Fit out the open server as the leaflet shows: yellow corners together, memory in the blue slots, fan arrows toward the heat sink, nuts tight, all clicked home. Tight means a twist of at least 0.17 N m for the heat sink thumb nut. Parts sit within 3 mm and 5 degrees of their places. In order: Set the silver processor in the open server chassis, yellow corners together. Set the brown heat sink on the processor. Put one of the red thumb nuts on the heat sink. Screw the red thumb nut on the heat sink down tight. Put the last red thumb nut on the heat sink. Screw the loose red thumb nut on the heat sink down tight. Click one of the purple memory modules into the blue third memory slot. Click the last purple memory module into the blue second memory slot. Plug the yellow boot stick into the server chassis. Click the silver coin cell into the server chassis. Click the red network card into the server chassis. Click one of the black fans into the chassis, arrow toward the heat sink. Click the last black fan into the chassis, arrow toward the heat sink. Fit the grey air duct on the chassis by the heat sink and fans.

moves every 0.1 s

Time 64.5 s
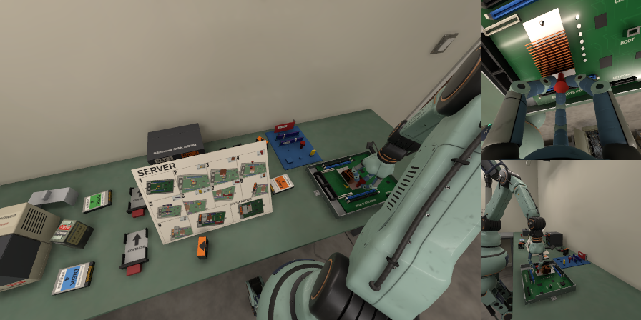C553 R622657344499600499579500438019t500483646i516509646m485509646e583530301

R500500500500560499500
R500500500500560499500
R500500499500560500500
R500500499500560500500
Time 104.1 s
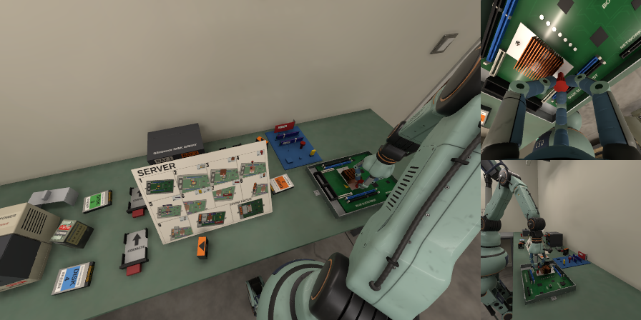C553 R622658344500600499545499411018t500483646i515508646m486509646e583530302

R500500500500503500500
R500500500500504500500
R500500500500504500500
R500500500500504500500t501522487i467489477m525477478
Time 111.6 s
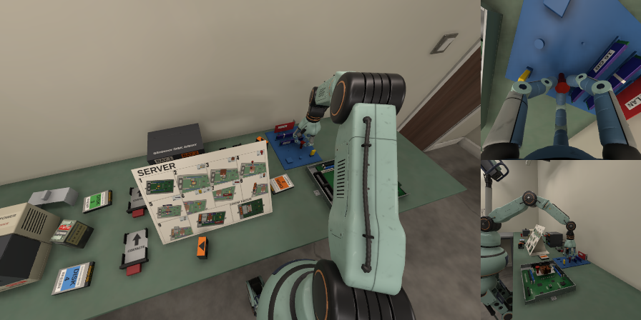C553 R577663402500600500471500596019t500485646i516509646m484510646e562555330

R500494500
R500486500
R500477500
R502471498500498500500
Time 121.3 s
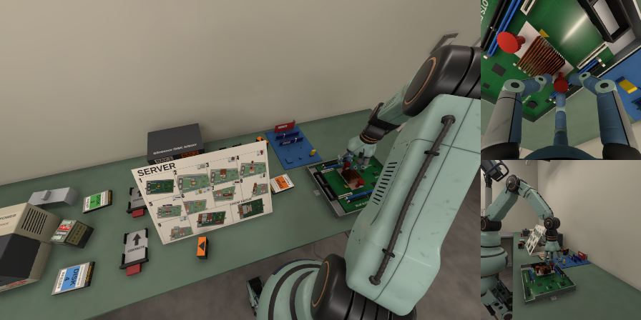C553 R616657366499600500440499580032t500476646i521512647m479512646e580537311

R500500500500439499500
R500500500500440500500
R500500500500440500500
R500500500500440500500
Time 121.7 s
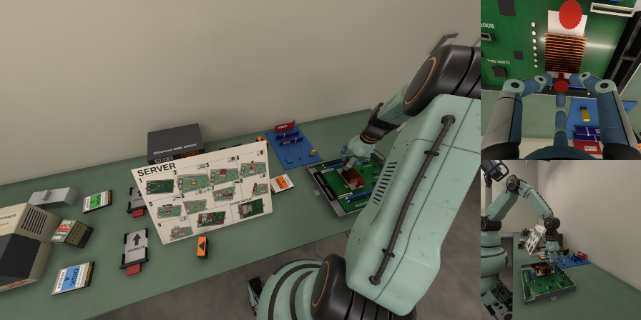C553 R616657366500600500400500502032t500476646i521512647m479512646e580537311

R500500500500440500500
R500500500500444500500
R500500500500465499500
R500500500500487499500
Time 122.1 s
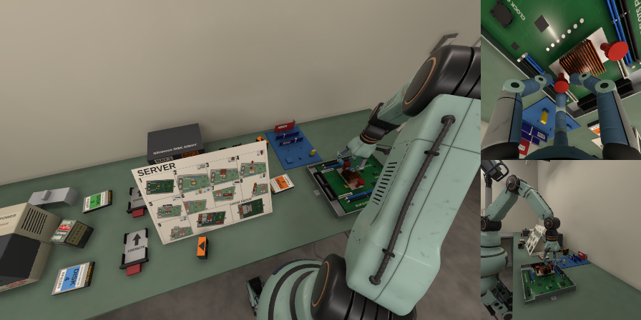C553 R616657366500600500425500434032t500476646i521512647m479512646e580537311

R500500500500498500500
hold
hold
Rt500505500i496497500m504498500
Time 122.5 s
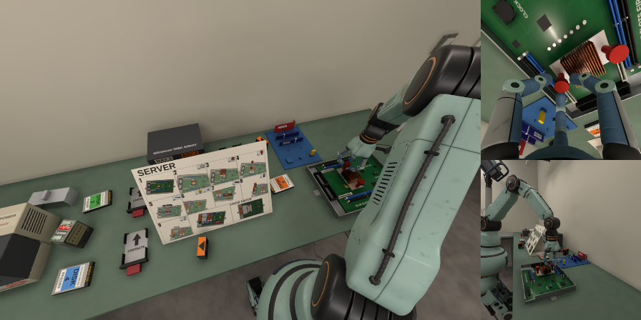C553 R616657366500600500426500432032t500476646i521512647m479512646e580537311

hold
R500501499i495497500
R500501499500504500500t500505500i495498500m504498500
R500500500500525500500i495498500m504498500
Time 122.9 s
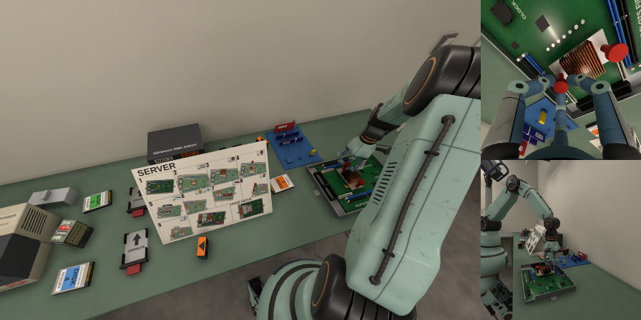C553 R616657366500600500422500438022t500482647i516509647m483510647e580537311

R500500500500548500500t500501500i499500499m501500500
R500500500500558500500t500505498i492496496m506495497
R500501500500560500500t500510495i485492492m512491493
R500500500500560500500t500514493i481490489m517489490
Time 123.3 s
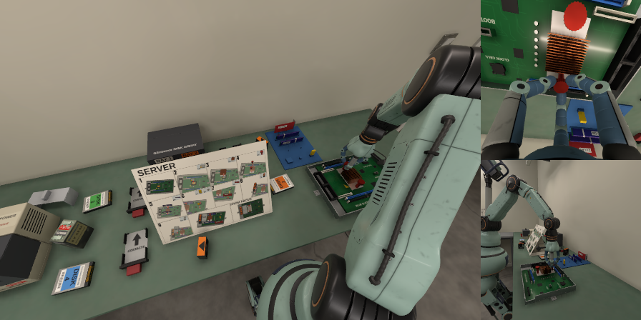C553 R616657366500600500400500507020t500483647i515508647m484510646e580537311

R500500500500560500500
R500500501500560500500
R500499501501560500500t500512494m515489491
R501499500501561500500
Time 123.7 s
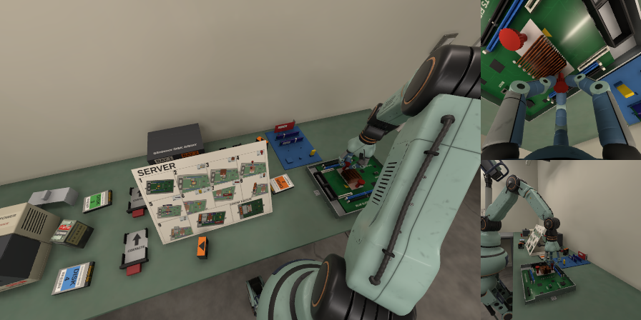C553 R616657366500600500452500588018t500483646i515508646m485509646e580537311

R501500500500560501500
R501500500500560501500
R501499500500560500500
R501499500500561500500
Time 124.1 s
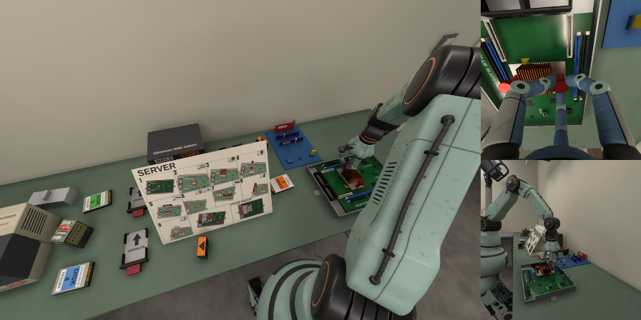C553 R616657366500600500539500592019t500483646i515508646m485509646e581537311

R501499500500560500500
R501499500500560500500
R501499500500560500500
R501499499500561500500
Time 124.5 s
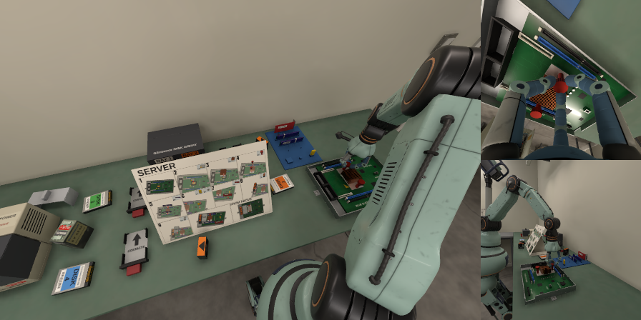C553 R616657366500600500596500527019t500483646i515508646m485509646e581538311

R501499499500560500500i482492490
R501499499500560500500
R500499499500560500500
R500499499500560500500
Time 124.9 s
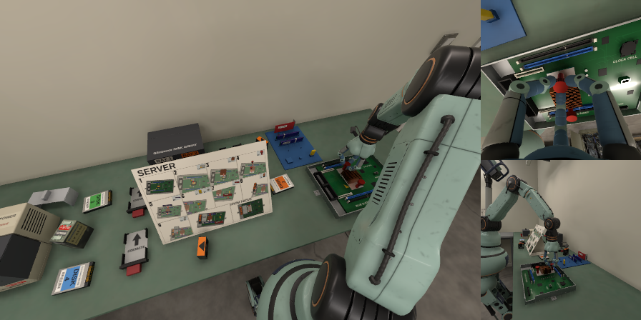C553 R616657366499600500582500442019t500483646i515508646m485509646e581538311

R500499499500561500500
R500499499500561500500
R500499500500560500500
R500499500500560500500
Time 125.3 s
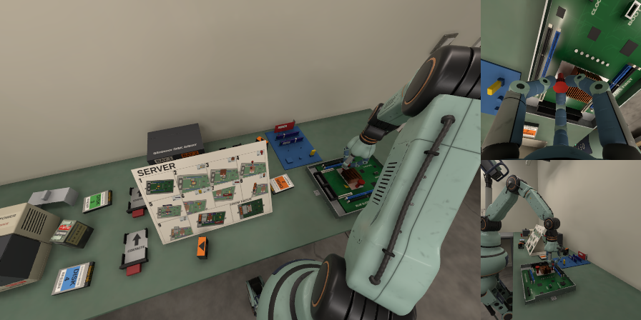C553 R616657366499600500505500400019t500483646i515508646m484509646e581537311

R500499500500556500500
R500499500500536500500
hold
hold
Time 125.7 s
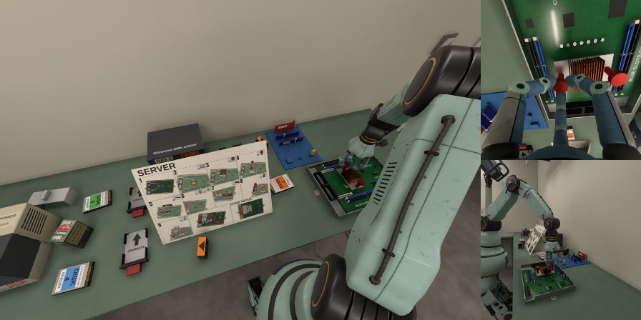C553 R616658366500600500463500407019t500483646i515508646m484509646e581537311

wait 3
R500498500
hold
hold
Rt500510495i487494493m511492493
R500498500500496500500t500503498i495498498m504497498
R500498500500476500500t500499500i501500500m499500500
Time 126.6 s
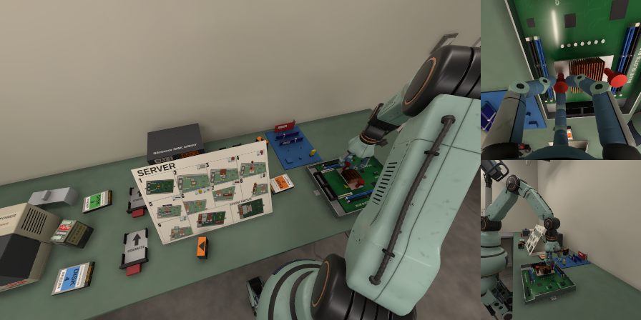C553 R616657366499600500470500405020t500482646i515509647m483509646e580537311

R500498500500453499500t500497500i503501500m498502500
R500499500500442499500t500495500i505502500m497503500
R499500500500441500500
R500501500500440500500i503502500
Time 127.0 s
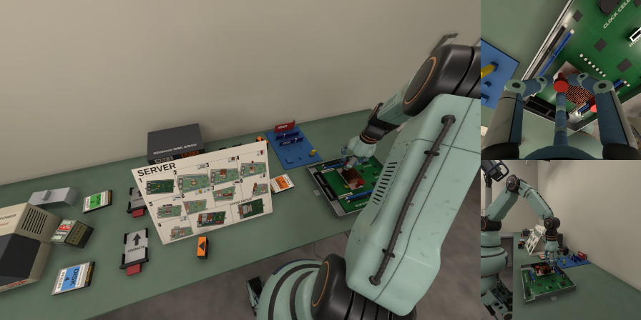C553 R616657366500600501551501414029t500477646i519511647m480511646e580537311

R500501500500439500500i502501500
R500500499500440500500t500499500i501501500
R500500500500440500500
R500500500500440500500
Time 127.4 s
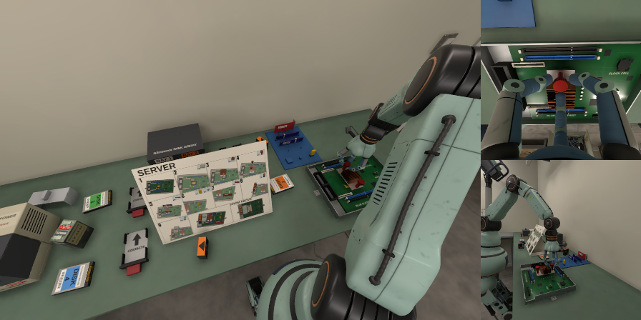C553 R616657366500600501599500487031t500476646i521512647m480512646e580537311

R500500500500440500500m499500500
R500500500500440499500
R500500500500440499500
R500500500499440500500
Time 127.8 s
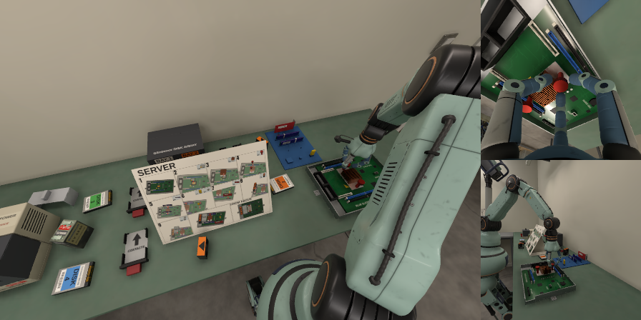C553 R616657366500600501573500569032t500476646i521512647m479512646e580537311

R500500500499440500500
R500500500500439500500
R500500500500439500500
R500500500500441500500
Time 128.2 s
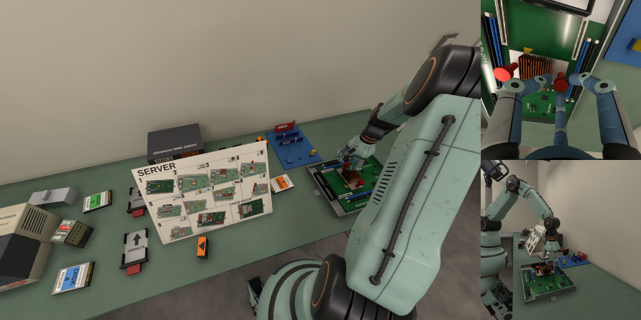C553 R616657366500600500491500600032t500476646i521512647m479512646e580537311

R500500500500440500500
R500500500500440500500
R500500500500440499500
R500500500500440499500
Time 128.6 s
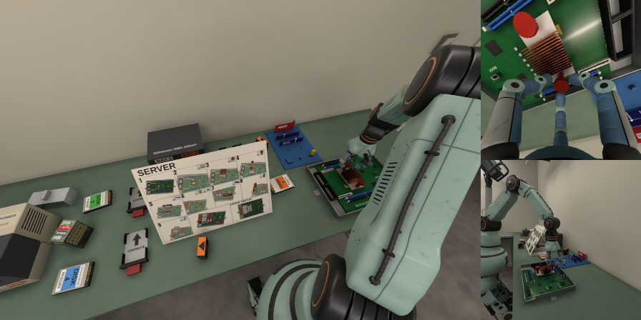C553 R616657366500600500417500555032t500476646i521512647m479512646e580537311

R500500500500440500500
R500500500500440500500
R500500500500441500500
R500500500500441499500
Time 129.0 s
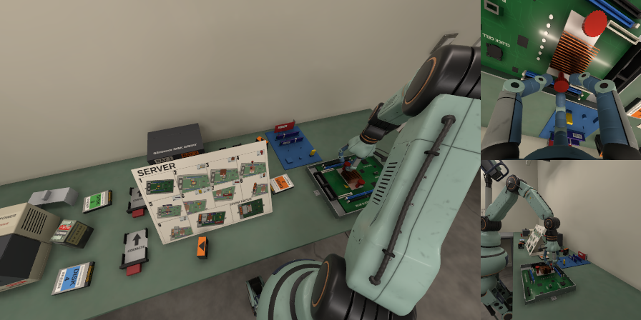C553 R616657366499600500402500481032t500476646i521512647m479512646e580537311

R500500500500443499500
R500500500500465500500
R500500500
R500500500500498500500
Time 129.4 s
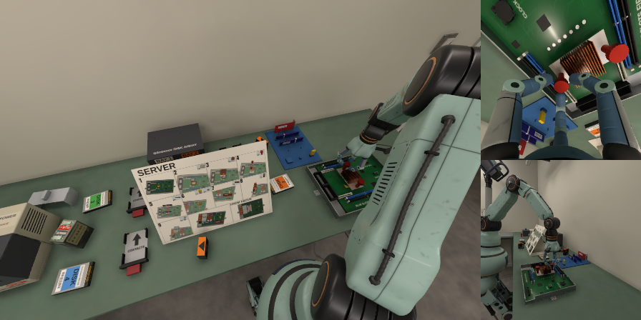C553 R616657366500600500426500433032t500476646i521512647m479512646e580537311

hold
Rt500504500i496497500m504498500
hold
R500501499t500504500i495497500m504498500
Rt500504500i495498500m504498500
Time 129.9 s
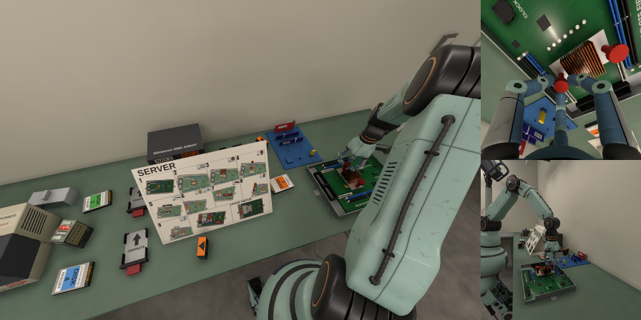C553 R616657366500600500426500433025t500479646i518510647m482510647e580537311

R500501500500505500500t500504500i495498500m504498500
R500500500500525500500t500501500i498499499m502499499
R500500500500547500500t500505498i492495496m508495496
R500501500500558500500t500510495i485492491m514491492
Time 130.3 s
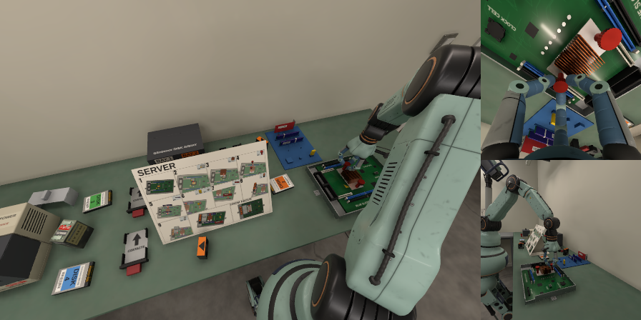C553 R616657366500600500407500463021t500481647i516508647m484510647e580537311

R500501500500561500500t500513493i481490489m517489490
R500500500500560500500i482491489
R500500500500559500500
R501499500500560501500i483491490
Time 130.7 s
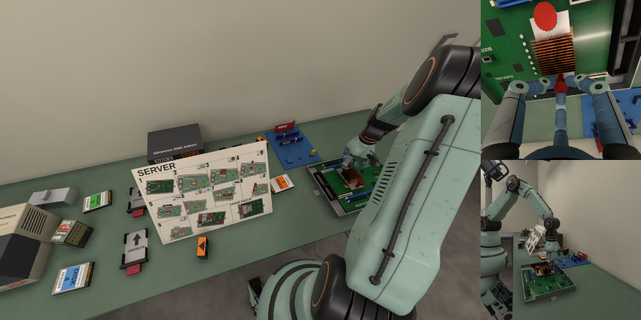C553 R616658366500600500413500550019t500483646i515508646m484509646e580537311

R501499500500560501500
R501500500500560500500
R501499500500560500500
R501499500500561500500
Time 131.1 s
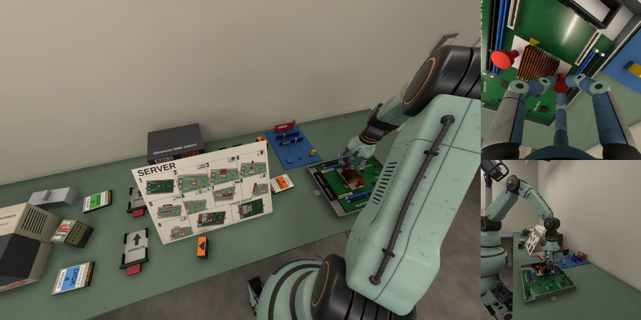C553 R616657366500600500485500599019t500483645i515508646m485509646e581537311

R501499500500560500500
R501499500500559500500
R501499500500560500500
R501499499500560500500
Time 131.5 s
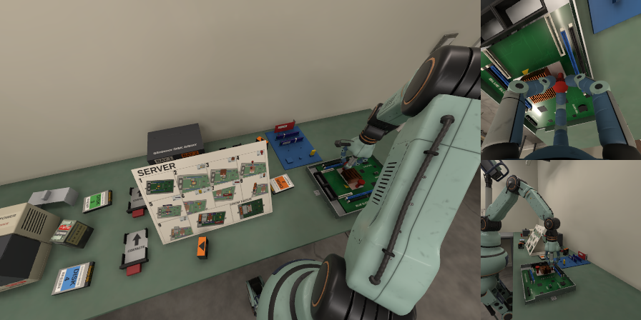C553 R616658366500600500568500573019t500482646i515507646m485509646e581538311

R500499499500559500500
R500499499500560500500
R500499499500561500500
R500499499500561500500i482493490
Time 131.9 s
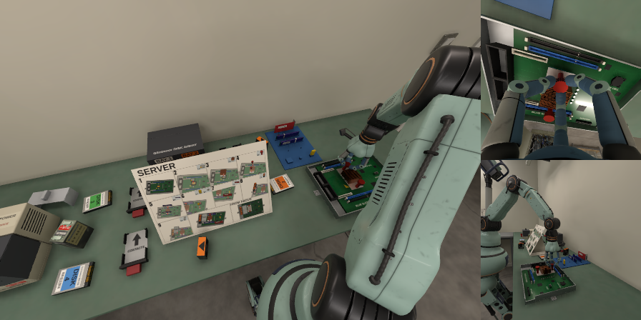C553 R616658366500600500600500494019t500482646i515507646m485509646e580537311

R500499499500561500500
R500499499501560500500
R500499499501559500500
R500499499500560500500
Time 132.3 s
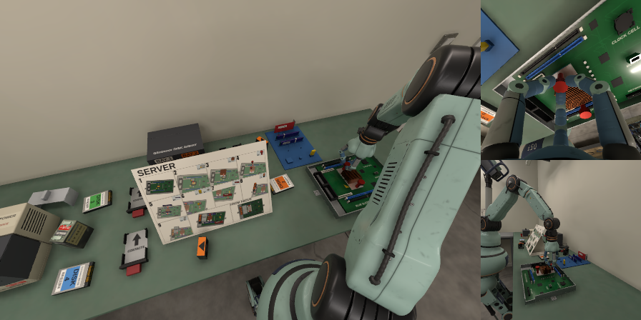C553 R616658366500600501558501418019t500482646i515508646m485509646e580537311

R500499500500561500500
R500499500500561500500
R500499500500556500500
R500499500500535500500
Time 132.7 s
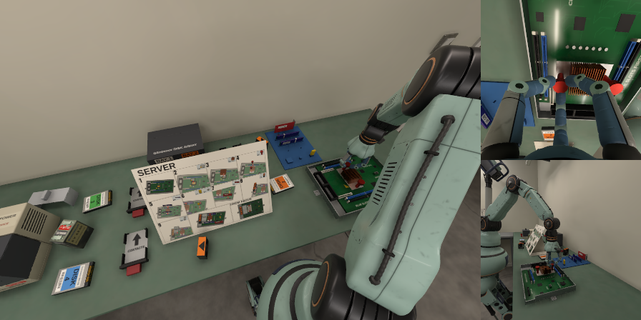C553 R616658366500600500474500403019t500482646i515508646m484509646e580537311

R500499500500513500500
hold
hold
Rt500509496i487494493m512492493
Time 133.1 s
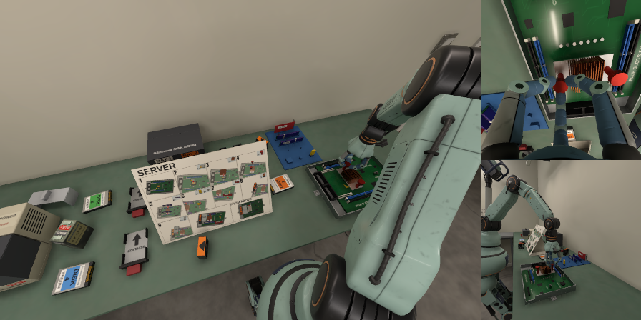C553 R616658366500600500463500407019t500482646i515508646m484509646e580537311

R500499500500496500500t500503499i495498498m504497498
R500499500500475500500t500499500i501501500m499500500
R500499500500452500500t500497500i503501500m498502500
R500499500500442500500t500496500i504501500m497503500
